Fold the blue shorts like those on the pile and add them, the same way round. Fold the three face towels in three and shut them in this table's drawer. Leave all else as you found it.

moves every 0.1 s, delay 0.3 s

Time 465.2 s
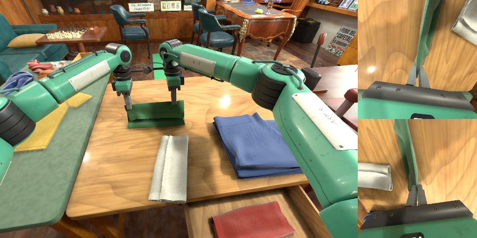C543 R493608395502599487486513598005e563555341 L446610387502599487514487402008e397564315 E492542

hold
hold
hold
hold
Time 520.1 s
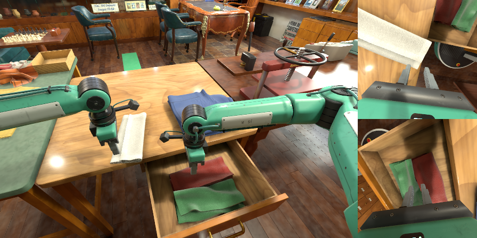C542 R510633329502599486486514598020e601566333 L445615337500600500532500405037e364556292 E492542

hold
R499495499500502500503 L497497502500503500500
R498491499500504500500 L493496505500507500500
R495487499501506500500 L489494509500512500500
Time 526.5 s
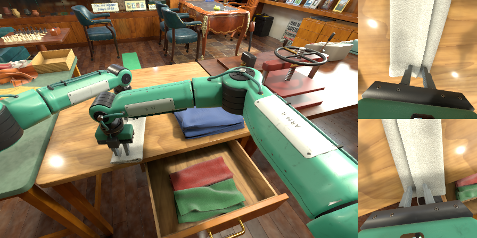C543 R446628341499600500600501507029e539557339 L442630390498600500400498493028e392565312 E492542

hold
R500499499500500501497 L501500499
R500500499
hold
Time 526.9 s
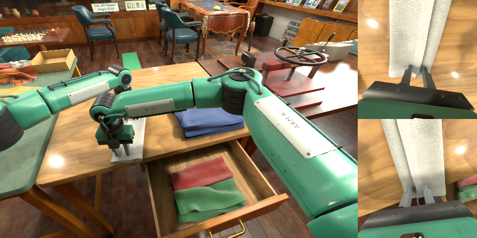C543 R446628341499600500600501506029e539558339 L442630390498600500400498493028e392565312 E492542

hold
hold
hold
R501499499501500500503
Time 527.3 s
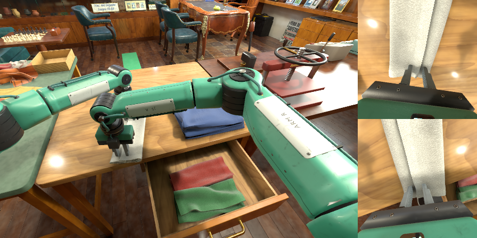C543 R446628341498600500600502506026e539558339 L442630390498600500400498493028e392565313 E492542

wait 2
R501500500500500500497
R502500500 L501500499500501501496
R503499499500500500496 L502500499
R503499499 L503500500500500500500
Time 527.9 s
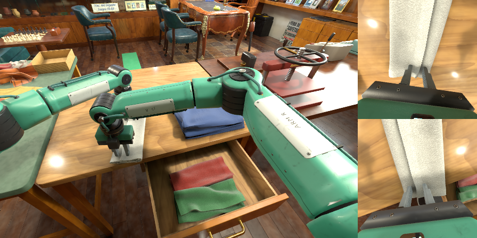C543 R446628341498600501600502506028e539558339 L442630390498600500400498493028e392565313 E492542

R503500499500500500496 L503499500
R503500500 L503500499500500500496
R503500500500500500496 L503500499
R504500500 L503500499500500500496
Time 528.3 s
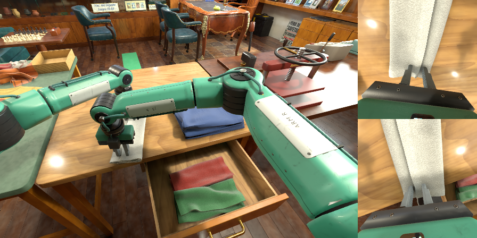C542 R446628341498600500600501507019e539557339 L443630390498600500400498494024e393565313 E492542

R504500499500500501496 L503500499
R504500499 L503500499500500501496
R503500500500500500497 L504499500
R503500500 L503500500500500500497
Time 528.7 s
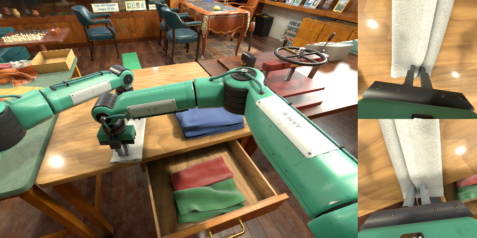C542 R448628341498600500600502507012e541558339 L444630390498600500400498494016e393565313 E492542

R503500499500500500497 L503500499
R503500499 L503500499500500500497
R502500499500500500497
hold
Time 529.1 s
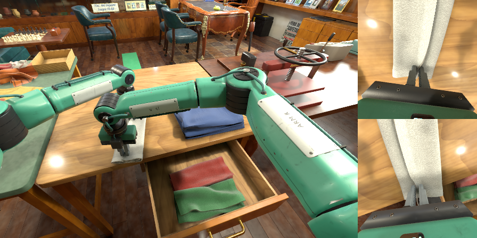C542 R448628341498600500600502507004e542558339 L445630390498600500400498494009e394566314 E492542

R501500499
L501500499500500500497
hold
R501500499500500500506
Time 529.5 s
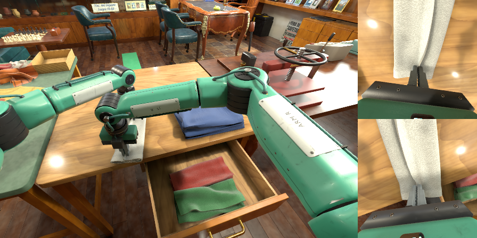C542 R449628342498600500600502506003e542557339 L445630390498600500400498494004e395566314 E492542

L501499499500500500506
hold
hold
hold
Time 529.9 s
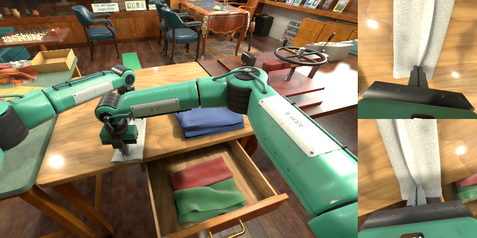C542 R449628342498600500600502506003e542557339 L445630390498600500400498494003e394566314 E492542

R501498499500500499500 L501498500
R501496499 L501496500
R499494499500500499500 L500493500501500499500
R498493498500500498500 L499491499501500498500
R496493498500499498500 L496492499500500498500
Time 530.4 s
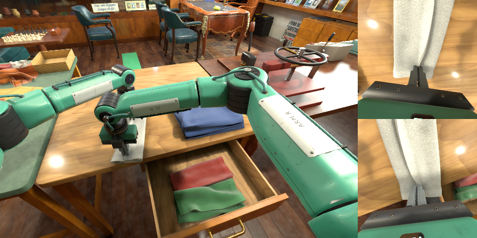C543 R449627341499600500600501506003e542557339 L445629390498600500400498494003e395565314 E492542

R494494498500500498500 L494494499500500498500
R493496499500500497500 L494496499500500497500
R492497499500500497500 L494497499500500497500
R493499499500500497500 L493499499501500497500
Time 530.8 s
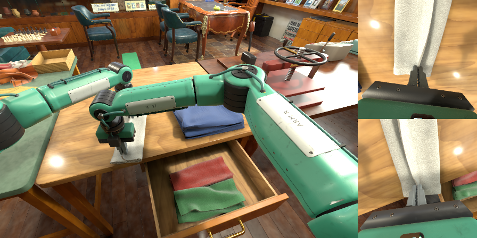C543 R447625341502600500600498507003e538555339 L444627390501600500400501494003e392565312 E492542

R493501499500500498500 L493501498501500498500
R495502499500500498500 L495501498500500498500
R497501499 L498501499
L499500500500500499500
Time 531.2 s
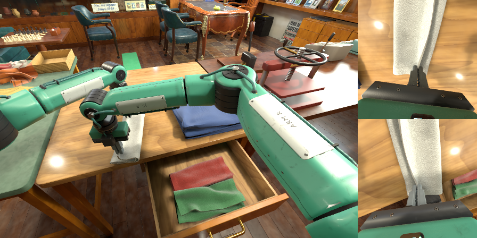C543 R443625341506600500600494507003e533555337 L440627390505600501400505494003e389566310 E492542

hold
R501499499
hold
R501499499501500499510 L501499499500500500510
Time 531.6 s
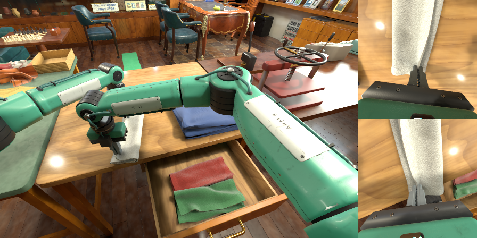C543 R442626341507600500600493507003e531556336 L440627390507600500400507494003e388566310 E492542

R500498499501500499505 L500498498500500500505
R499497499500500500510 L499497498500500500510
R497497499500500500500 L498495498
R497496499501500499523 L497495499501500499514
R496496498501500497500 L496495499501500497500
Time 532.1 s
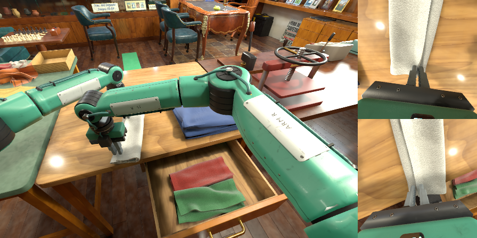C543 R442625341508600500599492507016e530555336 L439627390507600500400507494017e388566310 E492542

R497496498500500496508 L496496499500500496508
R498497498500500496500 L498497499500500496500
L499498500500500497500
R501498499501500499500
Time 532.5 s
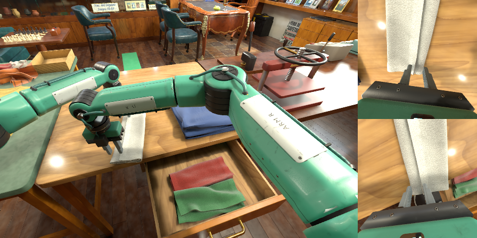C542 R440624340512599501599488507038e526554335 L437625390511599501401512494038e385566308 E492542

hold
R501499499
hold
hold
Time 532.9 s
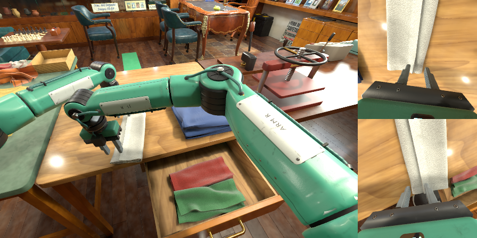C543 R440624340514599502599486507038e524554334 L437625390513599501401514494038e385567308 E492542

R501502500499500500500 L500501499
R501504500 L500503499
L500503499
hold
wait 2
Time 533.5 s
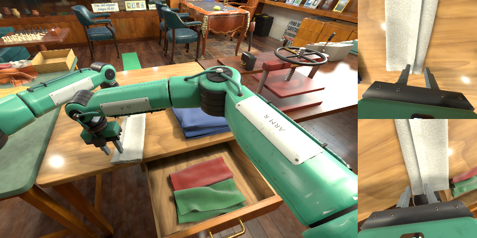C543 R440625340514599501599486507038e524555334 L437627390513599501401514494038e385567308 E492542

hold
R502498499500500500503 L502498499500499499503
R503497499500500500509 L503497499500499499508
R504497499 L505497499
R505497500500501500507 L506496499500501500507
R504499500 L505498499
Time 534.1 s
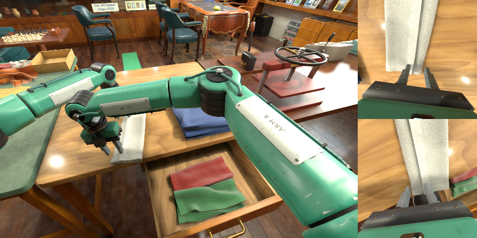C543 R440624340514599501599486507047e525555334 L437626390514599501401514493046e384567308 E492542

R503501499 L504501499
R502503499 L502504499
R502504500 L501505499e504500503
R501505499 L501505500
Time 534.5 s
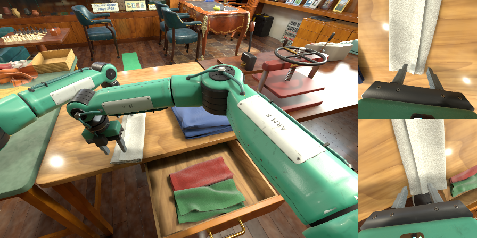C543 R441624341514599500599486506054e526554335 L439626390515599501401515493053e385568308 E492542

R501504499 L501504500
R501503499 L501504499
R501502500 L501502499
hold
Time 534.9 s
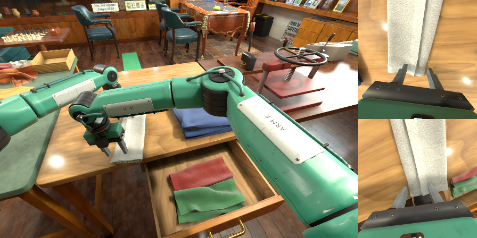C543 R441627341514599500599486506054e526556335 L439629390515599501401515493053e386568308 E492542

hold
hold
hold
hold
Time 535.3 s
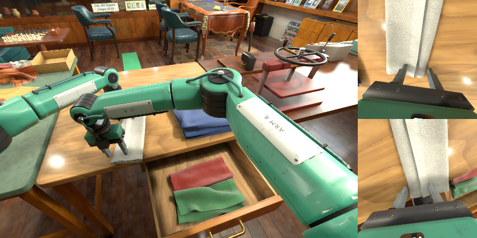C543 R442628341514599500599486506054e526556335 L439630390515599501401515493053e386569308 E492542

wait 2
R501500499
L501500499
R501501499 L502501499
R501502499 L502502499
R502502499 L501502499
R502502499 L501502499
L501502499
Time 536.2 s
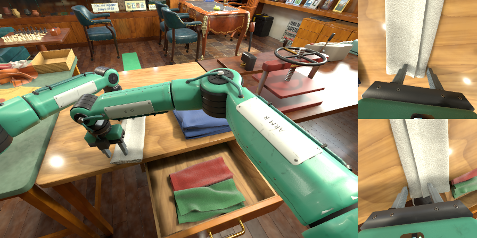C543 R442629341514599501599486506054e525557335 L439631390515599501401515493053e386569308 E492542

R501502499 L502502499
R501502499 L502502499
R501502499 L501502499
R501501499500500500496 L500502499500500500496
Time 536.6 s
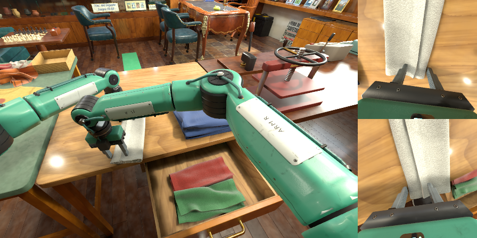C542 R442630341514599501599486506054e526557335 L439632390515599501401515493053e386570309 E492542

R500501499
R498501499500500501496 L498502499500499501496
R497502499 L497502499
R497502499500500501496 L496502499500500501496
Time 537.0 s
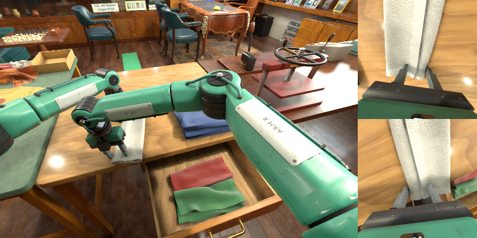C542 R442630341515599501599485506050e525558335 L439632390515599501401515494049e386570309 E492542

L496503499
R497502499500500500496 L496504499500500501496
R497502499 L496503499
R497502499500500501496 L496503499500500501496
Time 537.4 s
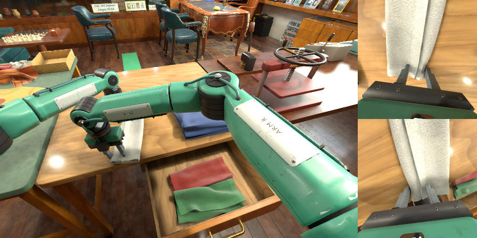C542 R440630341514599501599486506043e524558335 L438632390515599501401515493042e385570308 E492542

R497502499 L496504499
R497502499500500501496 L496504498500500501496
R497502499 L495504498
R496502499500500501496 L495504499499500501496
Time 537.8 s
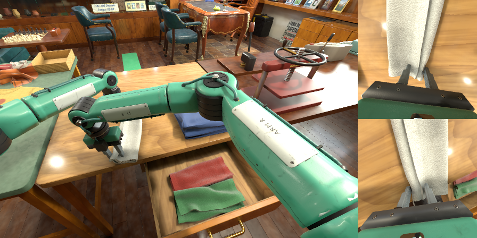C542 R439630341515599501599485506033e522558334 L437632390515599502401515493032e384570308 E492542

R496502499 L496504499
R497503499500500501496 L496504499500500501496
R497503499 L495504499
R497502499500500501496 L495504499500499501496
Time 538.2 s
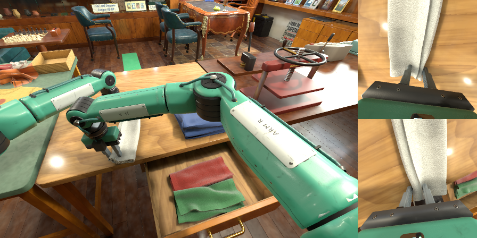C542 R438630341515599501599485506029e521558333 L436632390515599501401516494029e384570308 E492542

R496502498 L496504499
R497503498500500501496 L496504499499500502496
R498502499
R500502499500500501496 L498503499500500501496
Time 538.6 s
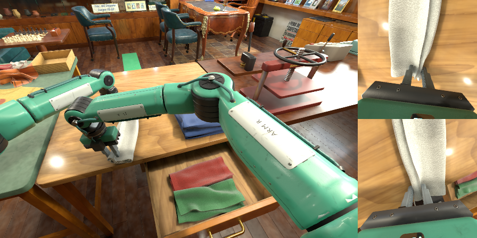C542 R437630341515599501599485506022e520558333 L435632390516599502402516493023e383570307 E492542

R500502499
R500502499499500501496 L499504499500500501496
L499503499
R500502499 L499503499500500501496
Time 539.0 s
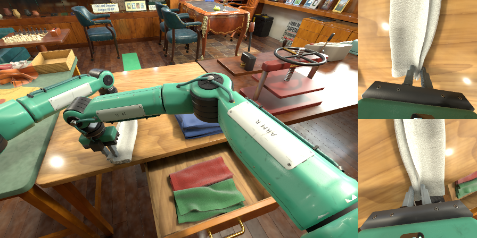C542 R436630341515599501599485506018e520558333 L434632390515599502401515493018e383570307 E492542

hold
R500502499500500500496 L500504499499500501496
hold
R500502499500499501506 L500504499500500501497
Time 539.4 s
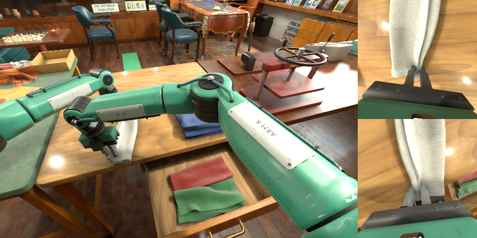C542 R436630341514599501599486506017e520558333 L434631390515599502401515493015e383570307 E492542

hold
L499504499500500501497
L500504499500500501497
L500504499500500500497
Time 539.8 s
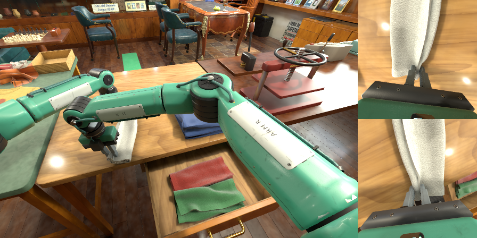C542 R436630341514599501599486506016e520558333 L434631390515599502401515493013e383570307 E492542

R501500499 L500502499499500500497
R501496499 L500499499499500501497
R503491499500500501506 L502494499
R506486499 L503488499
R508482499500500500506 L505483499500500501497
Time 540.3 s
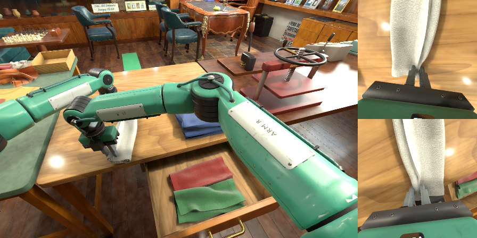C542 R436629341514599501599486506015e520558333 L434630390515599501401515493010e383570307 E492542

R508481499 L507481500
R509482499500499500506 L509482500
R510483500 L509483500500499500500
R511483500500499500500 L509483500
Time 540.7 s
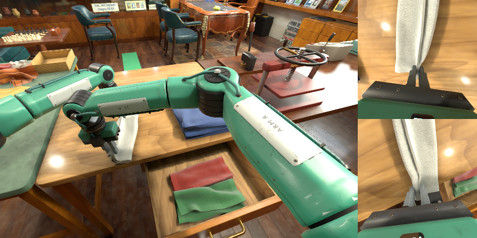C543 R439622340514599501599486507014e524554334 L436624390514599501401514493008e384567308 E492542

R511483500 L508483499500499500500
R511484498500498499500 L508483498500498500500
R512484499500496499500 L507484497500496500500e503492502
R512484498500495499500 L506484497500495499500e502491502
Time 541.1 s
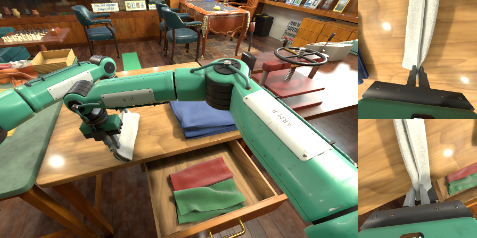C543 R443616341513599501599487508014e528549335 L439618390514599501401514492008e385564309 E492542

R513485497500495499500 L505484497500495499500
R513485497500496499500 L504485495500496499500
R513485497500496499500 L504485495500496499500
R512487496500496499500 L504487495500496500500
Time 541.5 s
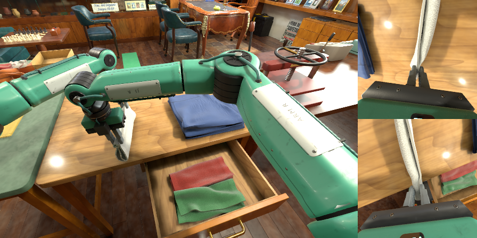C543 R448609340514599502598485514014e533545336 L441611389514599502402514485008e385560309 E492542

R510490497500497500500 L503490496500497500500
R506493498500498500500 L502493498500498500500
L501496499
hold
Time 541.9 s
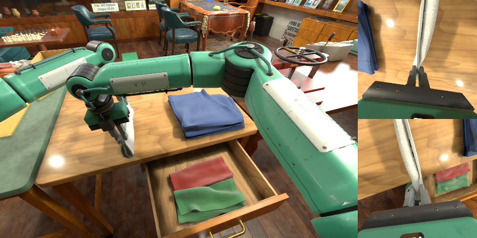C543 R452604339515599503597485519014e537542337 L443606388515599503403515481008e384558308 E492542

hold
hold
R502499499
hold
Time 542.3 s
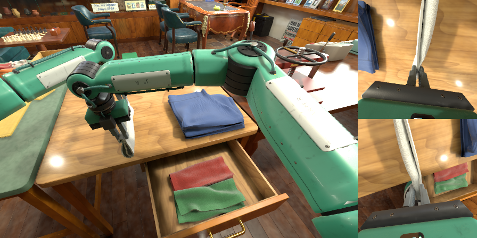C543 R453603339515599503597485520014e538541337 L443605387515599503403515480008e384557308 E492542

hold
hold
hold
hold
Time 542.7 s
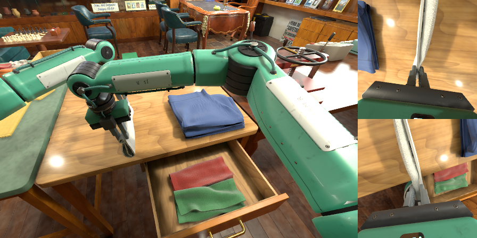C543 R453603339515599503597485520014e538541337 L443605387515599503403515480008e384557308 E492542

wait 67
R507497497500497500500 L503496496501497499500
R514495494500493500500 L504493492501493499500
R522493492500490500500 L505492487501489499500
R529494492500487499500 L507492484501487499500
R532495492500485499500 L507494483500486499500
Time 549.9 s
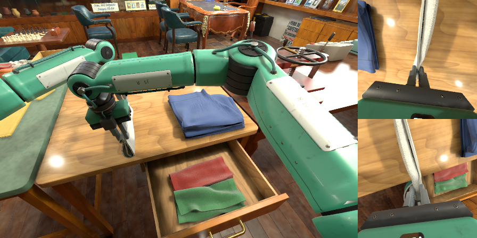C543 R455602338515599504596485523014e541540337 L443605387515599504404516477007e383557307 E492542

R532496493500485499500 L508496483500485499500
R532496495500485499500 L508497483500485499500e494497496
R531497496500485499500 L509498483500485499500e495495496
R531498496500485499500 L510498483500485500500e495498496
